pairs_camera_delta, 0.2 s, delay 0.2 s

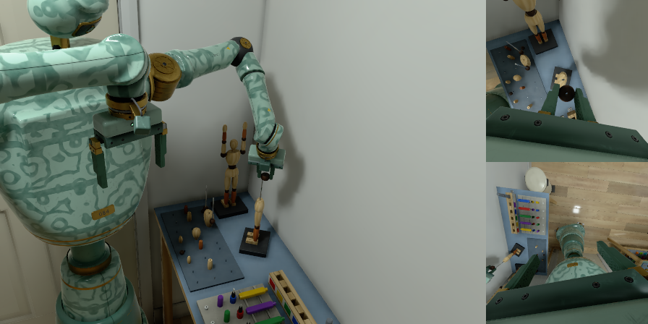R -208 15 792, -7 85 52, -74 30 -60, 110. L 75 42 1402, 0 61 80, 98 15 -12, 29. Base. Camera 1080, 7 -85 -51

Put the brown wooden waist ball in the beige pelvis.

R: position x=+0 y=+0 z=+0 | L: position x=-3 y=-7 z=+16 rotation rx=+0.0 ry=+0.4 rz=+0.3 grip=-29 | base forward=+0 left=+0 turn_left=+0.0
